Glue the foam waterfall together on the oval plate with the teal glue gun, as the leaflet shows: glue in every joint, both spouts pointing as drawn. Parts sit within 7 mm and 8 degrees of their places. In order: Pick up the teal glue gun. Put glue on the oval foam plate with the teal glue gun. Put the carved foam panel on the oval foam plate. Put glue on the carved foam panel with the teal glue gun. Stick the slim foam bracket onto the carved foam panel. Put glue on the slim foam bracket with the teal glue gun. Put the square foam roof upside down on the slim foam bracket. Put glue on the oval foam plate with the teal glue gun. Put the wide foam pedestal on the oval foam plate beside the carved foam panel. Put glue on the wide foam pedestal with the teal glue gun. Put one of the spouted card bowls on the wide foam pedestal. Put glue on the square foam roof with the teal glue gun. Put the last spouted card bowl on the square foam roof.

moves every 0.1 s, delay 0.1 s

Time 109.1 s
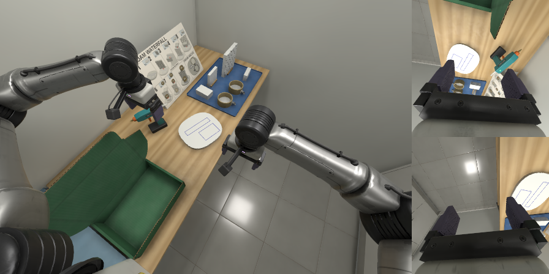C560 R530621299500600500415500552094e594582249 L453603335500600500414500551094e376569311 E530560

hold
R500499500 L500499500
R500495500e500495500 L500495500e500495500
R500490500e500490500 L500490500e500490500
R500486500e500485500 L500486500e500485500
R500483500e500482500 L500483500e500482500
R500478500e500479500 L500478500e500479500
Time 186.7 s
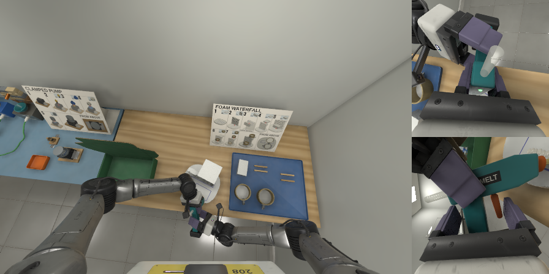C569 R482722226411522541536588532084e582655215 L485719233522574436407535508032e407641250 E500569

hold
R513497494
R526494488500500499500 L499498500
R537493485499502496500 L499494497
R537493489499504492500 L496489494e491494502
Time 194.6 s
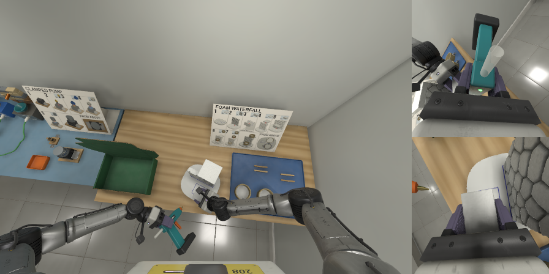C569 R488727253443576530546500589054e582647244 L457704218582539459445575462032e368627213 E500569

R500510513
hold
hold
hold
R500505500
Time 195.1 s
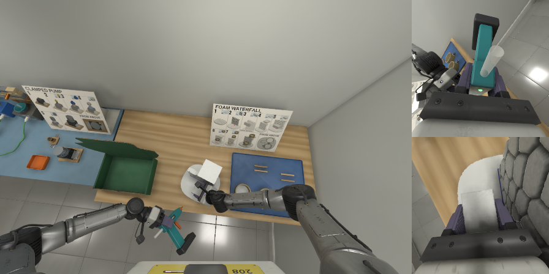C569 R488731257443577530546500589054e580647244 L457704218582539459445575462032e368627213 E500569

R500510500
R500513499500499500500
R501512499
R500509500
R500506501
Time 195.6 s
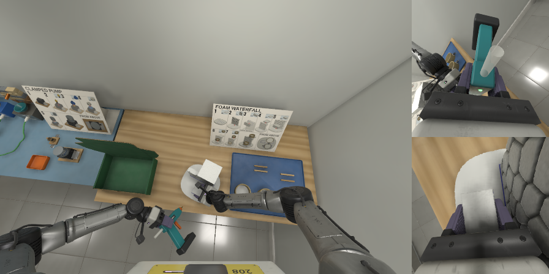C569 R488736257443577529545500589054e578649242 L458704218582539459445575462032e368627213 E500569

hold
R500502500
hold
hold
R500502500500500500510
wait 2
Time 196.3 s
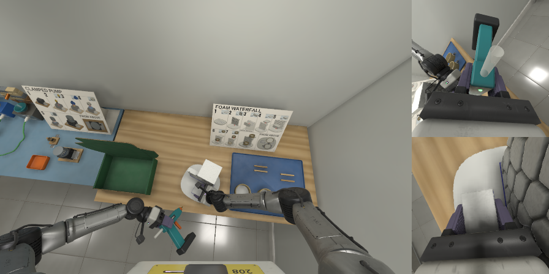C569 R487736261443577529546500589055e577649245 L457704222582539458445575463032e368626218 E500569

R500501500
hold
hold
hold
hold
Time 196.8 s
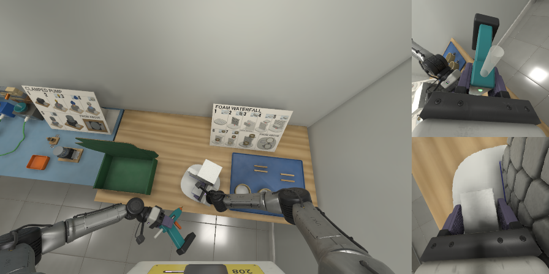C569 R488737257443577529545500589064e577649242 L457704218582539459445575462032e368627213 E500569

R508489496
R517476491
R522465486498501500500
R517459483495501500500 L501500501
R504454479490501500500 L499503507
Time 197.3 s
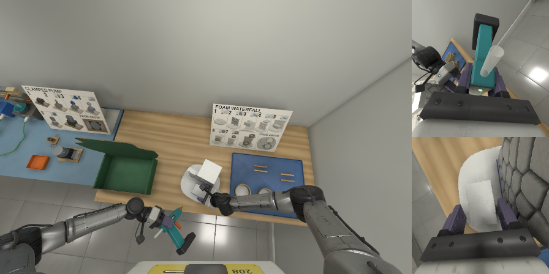C569 R495724256443577528547503588064e589643248 L457704222582539458445575463032e367626218 E500569

R493451477486502499500 L498506514
R485450476484502499500 L499508520
R481451474482502499520 L499509523
R478455474481502499500e487492520 L501510526e511508514
R477460476480503499500e483495517 L502511529e512509516
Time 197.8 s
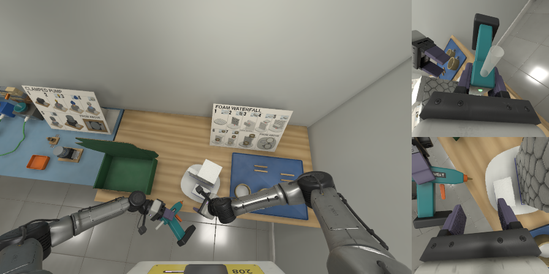C569 R489700240445583507550526583064e590637256 L457708228582539459445575462032e372630218 E500569

R477468479480503499500e480497516 L506510529e514510516
R479478481479502499500e480497515 L511507526
R483491485480502499500 L517502516
R488502488480503499500 L521499505500499499500
R495515492481503499500 L521497494
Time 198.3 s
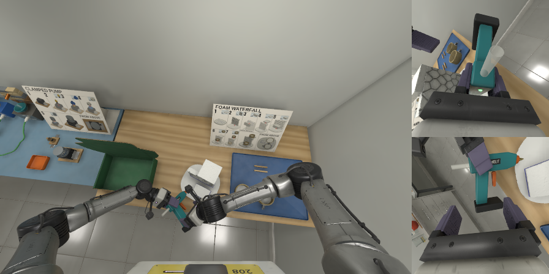C569 R480692234446582483554550568084e582637263 L463713241582539458445575463032e378635226 E500569

R500524494482502499500 L518495489
R505530499485502499500 L514495489
R506529501489502500500 L510496490
R505519501494501500500 L507497494
hold
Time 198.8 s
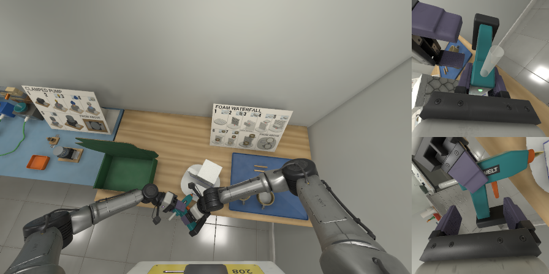C569 R481704229446575463557565550084e578634264 L471710233583539460446575462032e380636223 E500569

hold
hold
R499510500 L502501503
R496520499 L504504506500501499500
R494525498 L505506508
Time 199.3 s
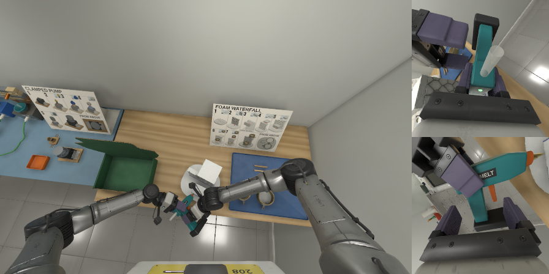C569 R479707234446575463557565549084e575635267 L471710239582539458445575463032e381637228 E500569

R493524498e486509493 L505506507
R494522499e488508493 L504505505
R495518499e489506495 L504504504
R498510500e494503498
Re498501499 L501500502
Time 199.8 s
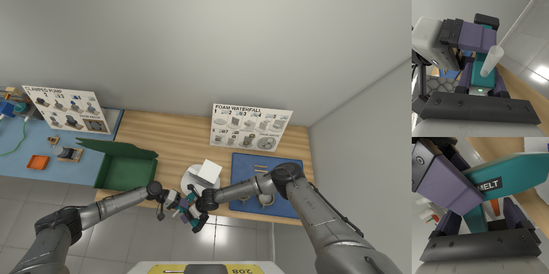C569 R477717229446575463557565550084e570639262 L473713237582539459446575463032e384639225 E500569

hold
R500500500500500500465
hold
hold
hold
hold
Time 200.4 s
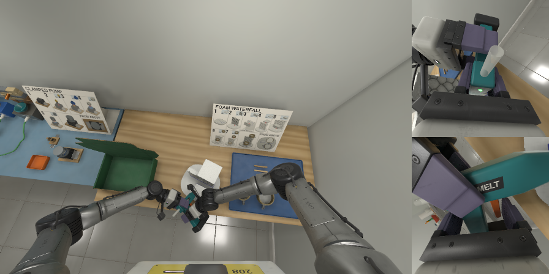C569 R477718229446575463557565550069e570639261 L473714237582539459446575463032e385639225 E500569

hold
hold
hold
L501499498
R504500499 L505499496
R509500496500500500497 L510499494
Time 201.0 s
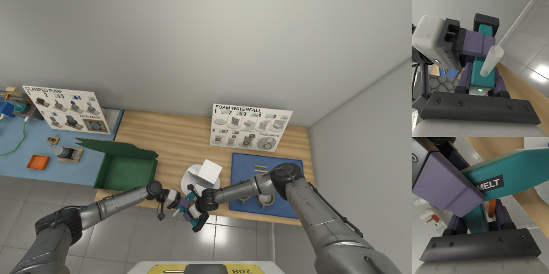C569 R477718229446575463557565550052e570639261 L473714237582540460446575463032e385639225 E500569

R512500495 L513499493
R512500495 L513499492
R511500495 L512499493
R511500494 L512499492
R511500495 L512499492
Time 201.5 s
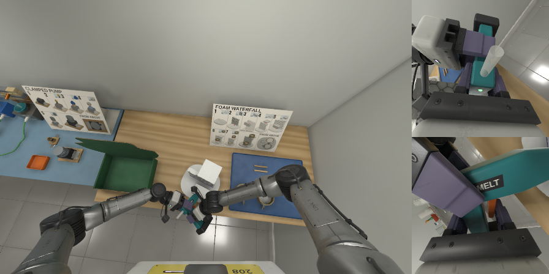C569 R482717230446575463558565549052e574639263 L478713239582540459445575464032e386640230 E500569

R511500495 L512499493e505503503
R511500496 L512499493
R511499496501500500533 L512499494
R507500497 L508499495
R502500499
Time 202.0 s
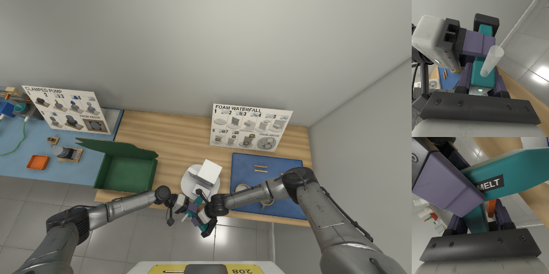C569 R489717223446576463557565550051e581639257 L485713231582540460446576463032e389642225 E500569

hold
R498499500500499501500
hold
R501500500
hold
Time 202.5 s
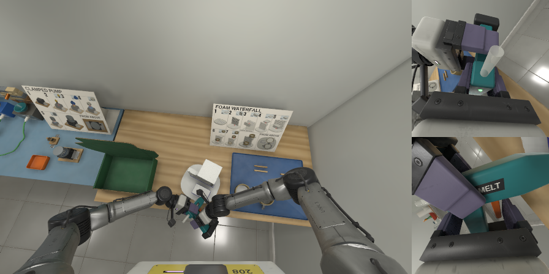C569 R489717223446575463557565550084e581639258 L485713231582539459446575463032e390643225 E500569

hold
hold
R507489505
R516479511500500499500 L499498499
R525471518502500497500 L496492495
R530471520504499494500 L490486489500502500500
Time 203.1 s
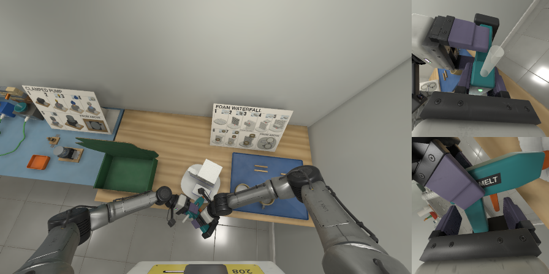C569 R493712226447576463557565550084e588634261 L485713231582539459446575463032e389642225 E500569

R537477523507497491500 L483480487501507503500
R543486526509497489500e531474507 L480474493502512505500
R548494529509497489500e530475504 L478468508503516505500
R549500528508497490460 L477465518503518506500
R550505528508497490460 L477464529503517506500
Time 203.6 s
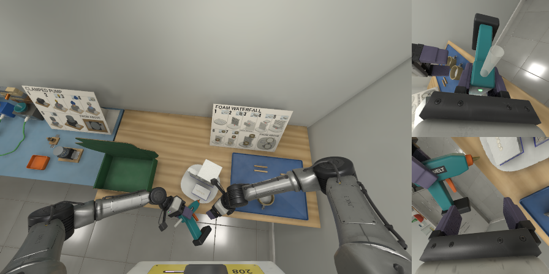C569 R514705241461588472564547560084e604622266 L476702231570547446435572477032e379632237 E500569

R549509528508498490460 L478464537503516506500
R549513526507498490500 L480465540502515506500
R548516527507498490500 L481466542502514506500e499475533
R547519527508497490500 L481467544502513505500
R545523525509497490460 L481467544502514505500
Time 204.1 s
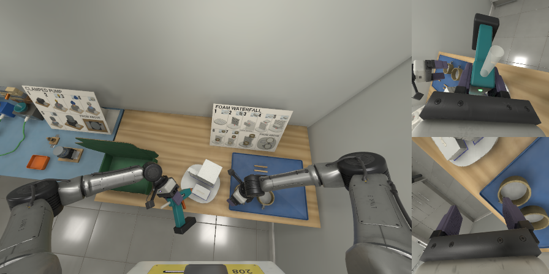C569 R539709253478596483568527568073e612612264 L465683247548557433423564500032e376618250 E500569

R540527522509497489460 L482468541502513505500
R534529518508498489466 L484470537502513505500
R522529513508498490500 L484473531502511504500
R513526507507498491500 L486477525502509504500
R506516503505498494500 L492486515501506502500
